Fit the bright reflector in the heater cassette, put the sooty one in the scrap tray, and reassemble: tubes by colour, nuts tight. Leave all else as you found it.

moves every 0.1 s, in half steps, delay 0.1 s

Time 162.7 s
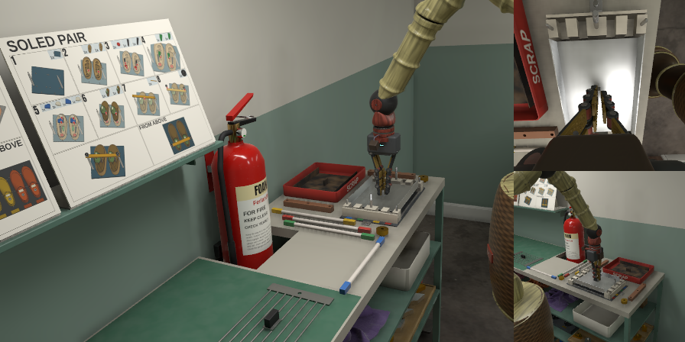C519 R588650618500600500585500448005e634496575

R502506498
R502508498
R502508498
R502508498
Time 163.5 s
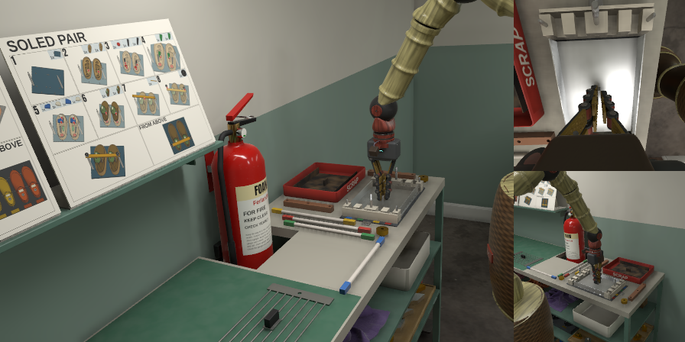C519 R588655618500600500585500448005e632499577

R502500498
hold
hold
R502496498
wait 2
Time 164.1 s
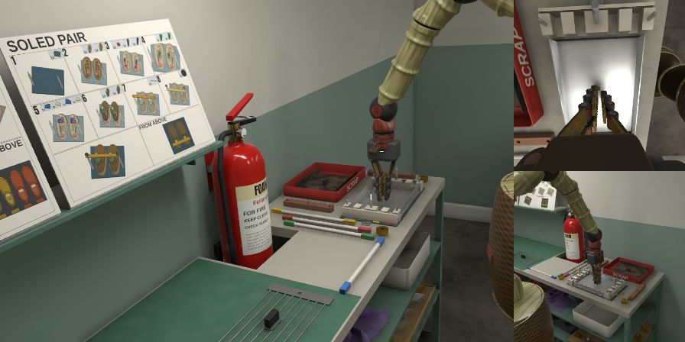C519 R588655618500600500585500448005e632499577

hold
R502496498500500500516
hold
hold
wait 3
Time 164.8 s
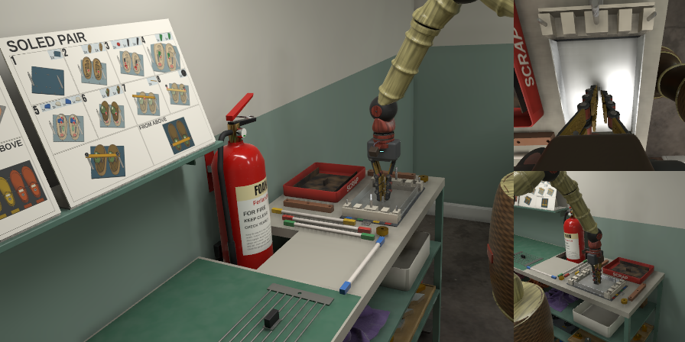C519 R588655618500600500585500448011e632499577

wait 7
R502496498
hold
hold
R502480498
R502462498500498500496
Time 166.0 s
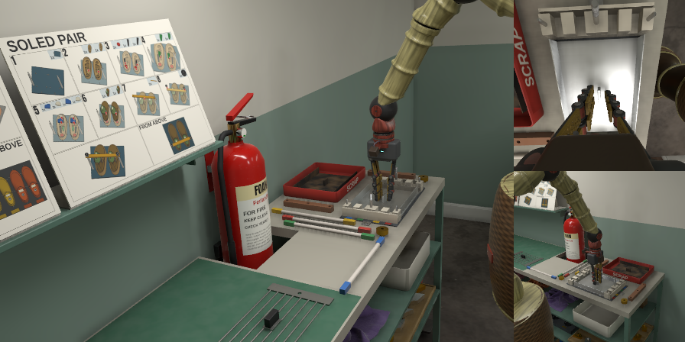C519 R588655618500600500585500448022e632499577

R497446494500496502500
R486444488500488500500
R454450476500464500500
R424460463500438500500
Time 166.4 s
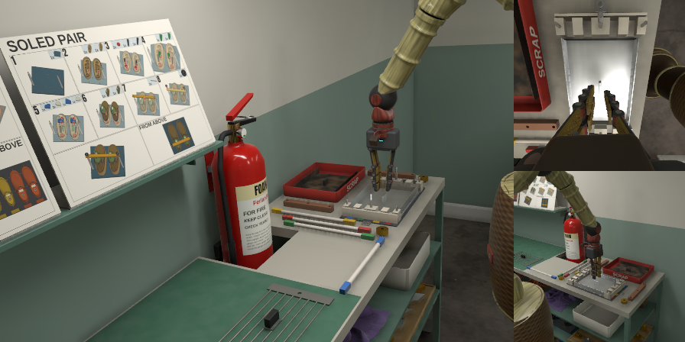C519 R586645617500600500589500454018e635494573

R406476453500420500500
R406482451500410500500
R410488452500406500500
R412488454500406500500
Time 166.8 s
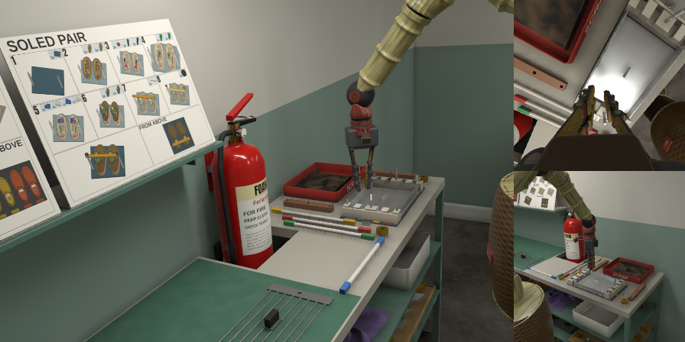C519 R567640608500600500600500510018e628494568

R410494452500408502500
R410504452500410502500
R412526454500418502500
R419546459500430500500
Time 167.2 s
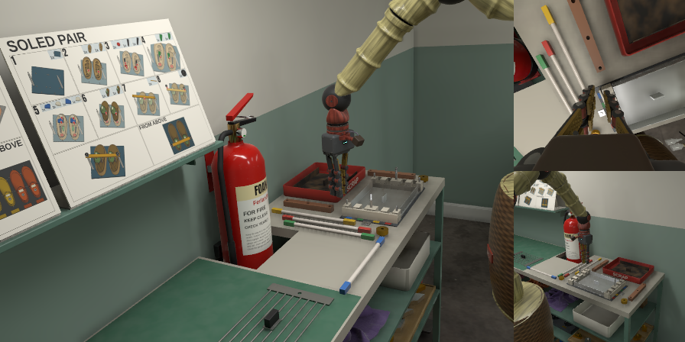C519 R548641599500600500573500568018e618498564

R448554473498456500500
R476548487498480502500
R497526496
hold
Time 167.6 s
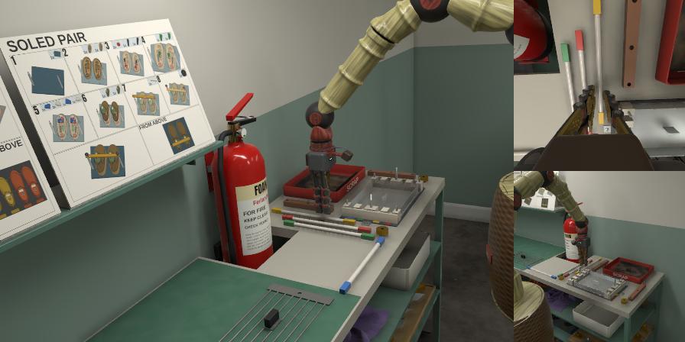C519 R538651594501600500551500586018e608507563

hold
hold
hold
hold
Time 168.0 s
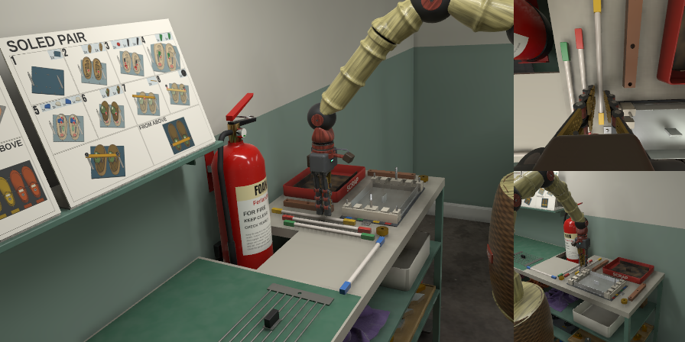C519 R538651594500600500552500586018e607508563

R502498502
R503498504
hold
hold
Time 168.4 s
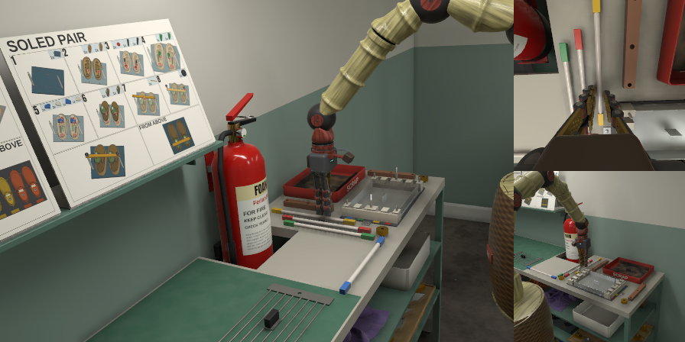C519 R538652594500600500552500586018e607508564

hold
R502510498
R502522498502500500500
R502526500
R500518500
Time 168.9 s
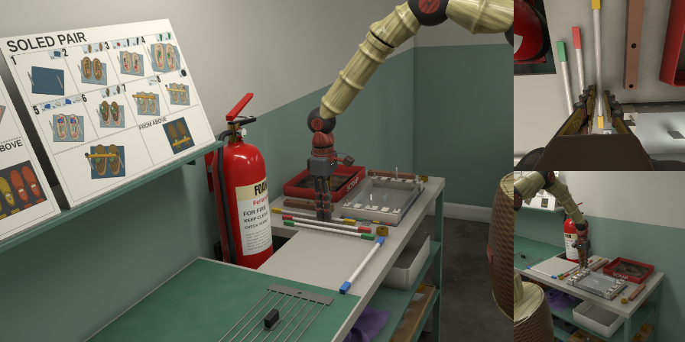C519 R538655594500600500552500586018e606510564

R502508500
R502500500
hold
R502496500500500500489
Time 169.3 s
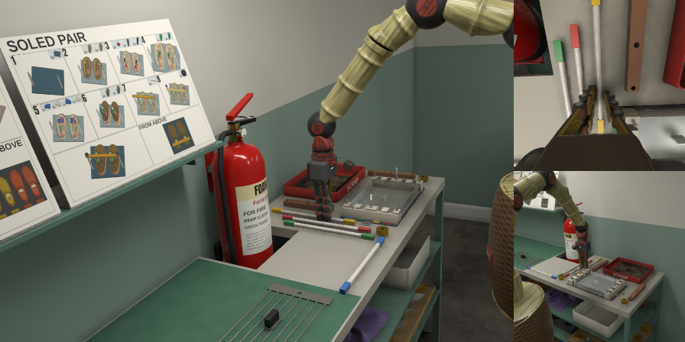C519 R538657594500600500552500586018e605511564

hold
hold
hold
hold
hold
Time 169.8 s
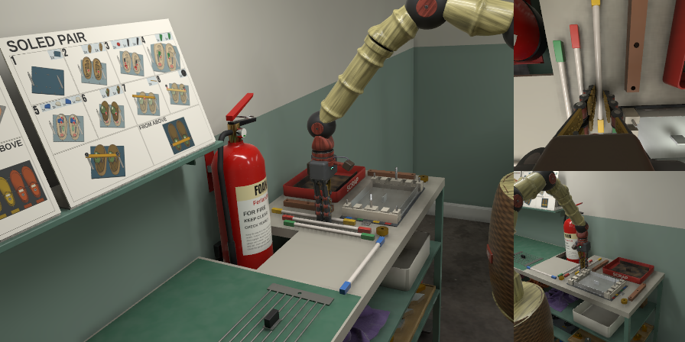C519 R538657594500600500552500586013e605511564

hold
hold
hold
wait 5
R502480498
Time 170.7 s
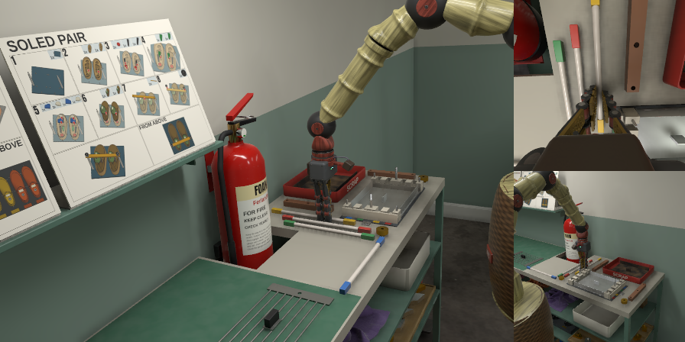C519 R538657594500600500552500585011e605511564

R504460499500502500500
R512436502500508502500
R527424504500516500500
R548422509500534500500
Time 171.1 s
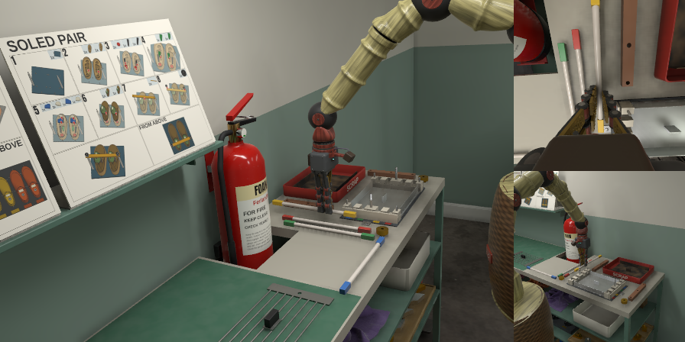C519 R540649594499600501555500584011e608507563

R565432513500552500500
R573450516498562500500
R571464516498564498500
R567476515500566498500
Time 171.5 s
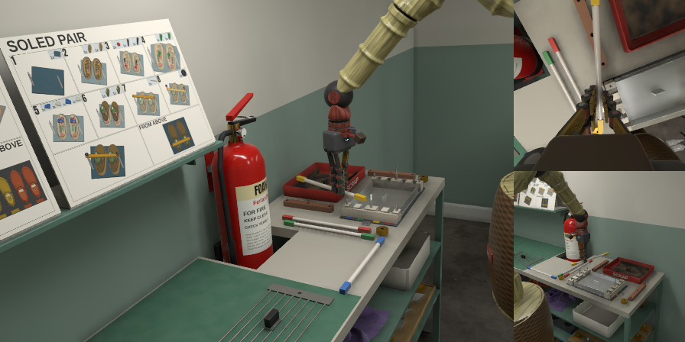C519 R552636597499600500581501558011e620496561

R563480513500566498500
R563482513500566500500
R565484513500566500500
R566488513500564498500
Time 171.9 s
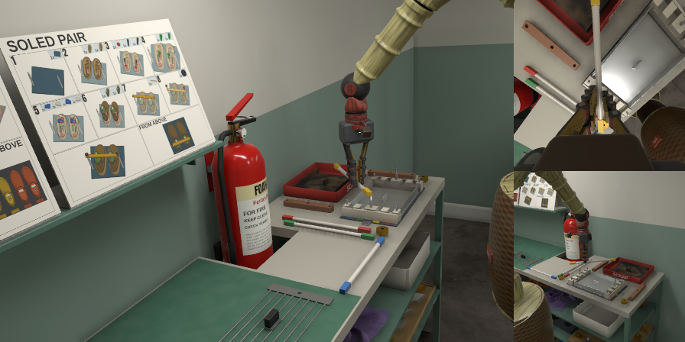C519 R565633600499600500599501515011e629490561

R566492513500564498500
R569498514500564500500
R571508514500562500500
R565528513500552500500
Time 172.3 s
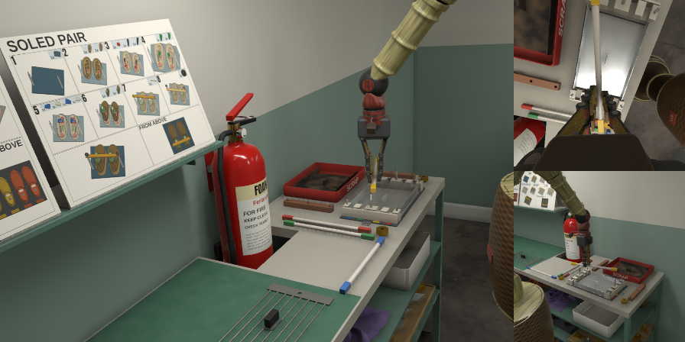C519 R579632603499600500595501469011e637487561

R550548511500538498500
R527562506500520498500
R508560503
R502538498
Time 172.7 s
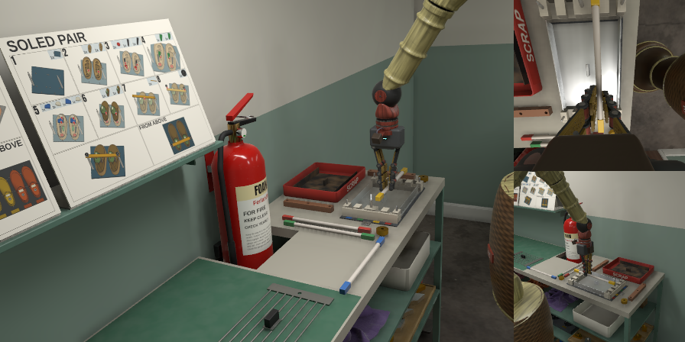C519 R587643605500600499585499448011e638489565

hold
hold
hold
hold
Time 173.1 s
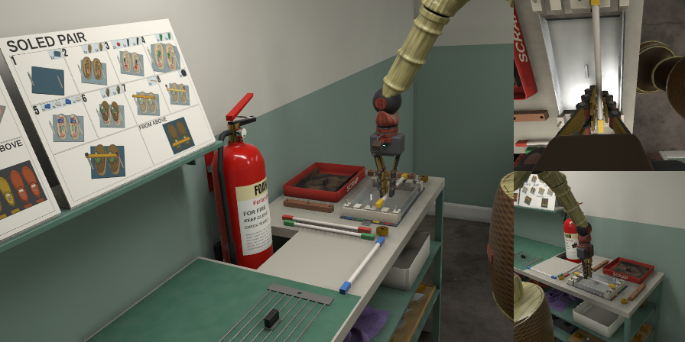C519 R588646605500600500585500448011e636492567

R500498500
R500498500
R500498500
hold
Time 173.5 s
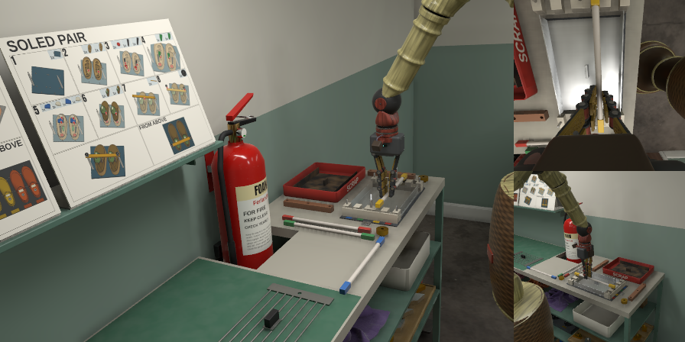C519 R587647605500600500585499448011e635492567

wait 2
R502500498502500500500
R503504495
R503506495
R502504498
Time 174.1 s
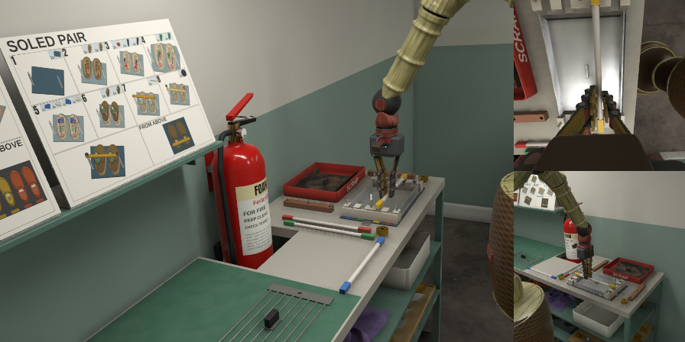C519 R587647605501600500585500448011e635492567

R500500502
R498498502
hold
hold
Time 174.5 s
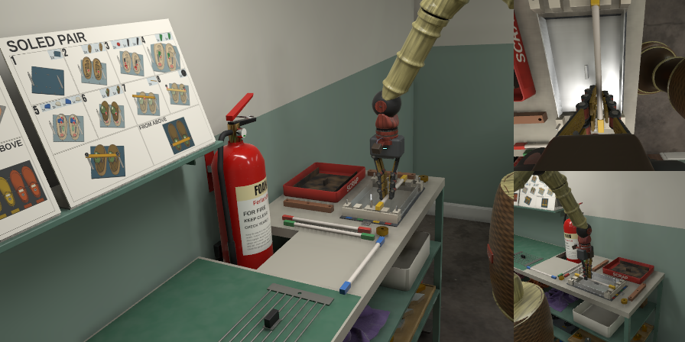C519 R587648605501600500585500448011e634493567

R504496497
hold
R504498497
R502500498
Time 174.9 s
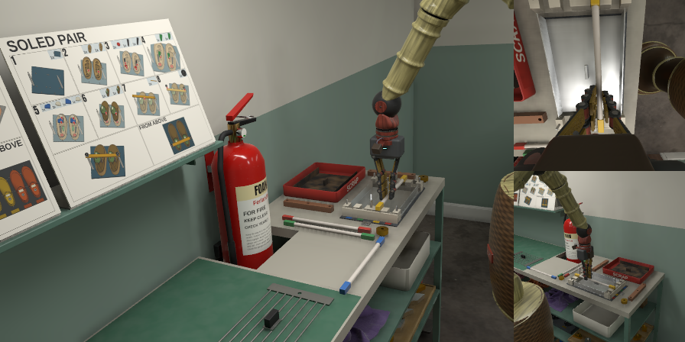C519 R587648605500600500585500448011e634493567

R500502498
R500504500
R502506500
R502508498
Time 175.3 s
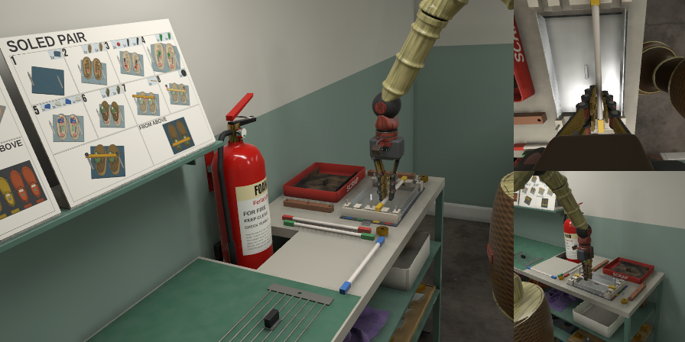C519 R587649605501600500585500448011e634494568

R502508498
R502506498
R502504500
hold
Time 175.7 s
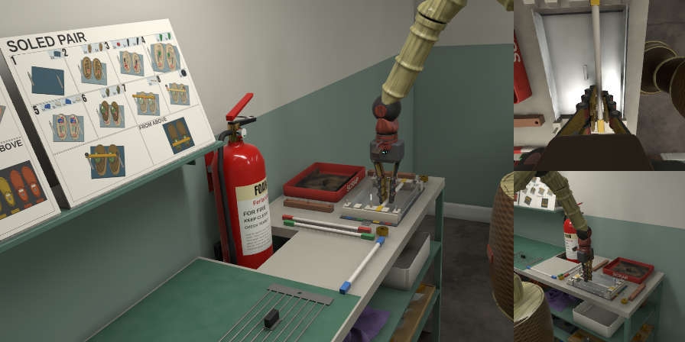C519 R587652605501600500585500448011e633495569

hold
R502498498500498500510
R502498498500498500507
hold
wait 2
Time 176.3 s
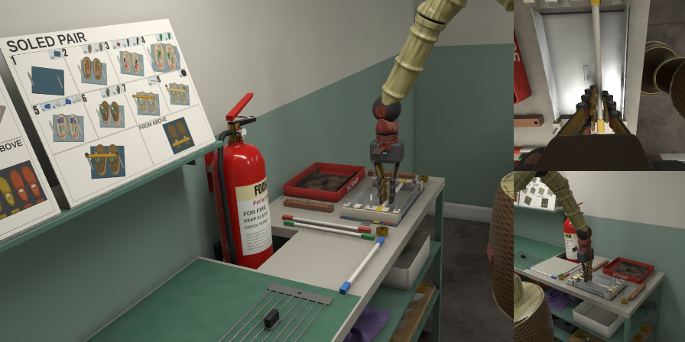C519 R587652605500600500586500448011e633495569

hold
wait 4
R502496498
R504496497
hold
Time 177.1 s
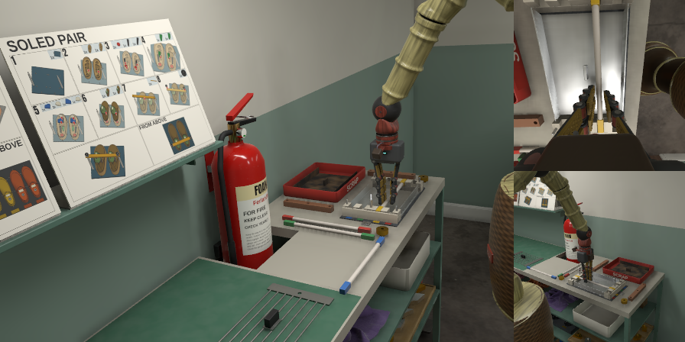C519 R587652605501600500586500449018e633495569

hold
hold
R502478498
R500456498
R495430493500496500500
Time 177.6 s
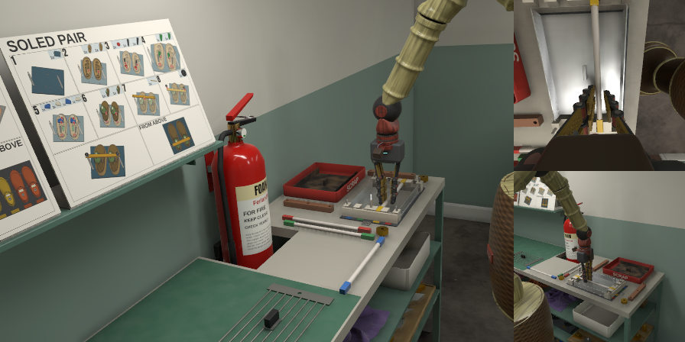C519 R588651605501600500586499449018e633494568

R485420482500486500500
R462422461500462500500
R439438442500438500500
R425464430500420500500
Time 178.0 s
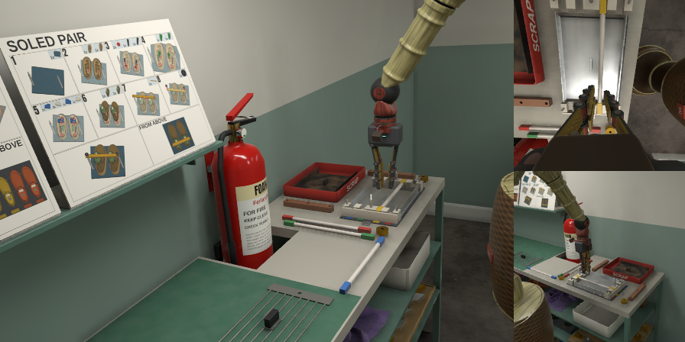C519 R584636601500600501591500459018e639487561

R423488428500410498500
R425506430500406498500
R425514432500406500500
R427524432498406500500
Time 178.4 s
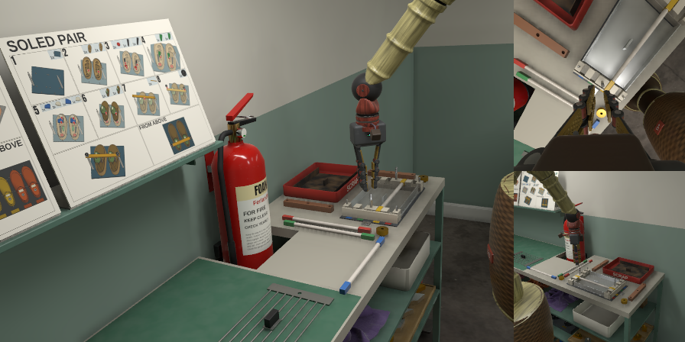C519 R568633587501600501598499519018e633487554

R425534430498408500500
R430556433498418500500
R437570442498434502500
R460570461498460502500
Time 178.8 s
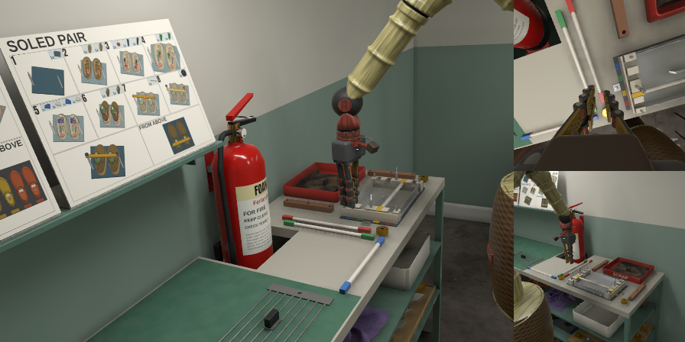C519 R552640573501600501568498573018e620494550

R481554483498482502500
R499530496498494502500
hold
R502498502
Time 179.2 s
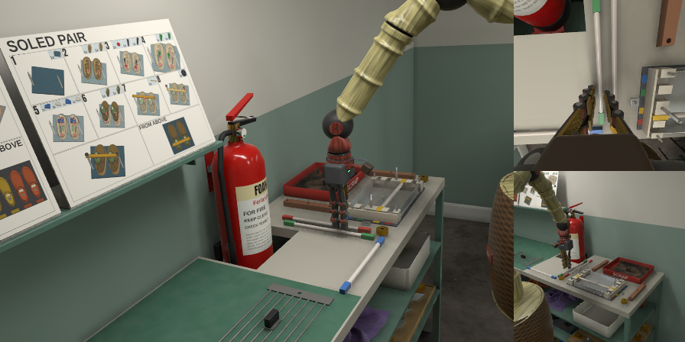C519 R547652568501600501553499585018e612501550

hold
hold
hold
R502498502
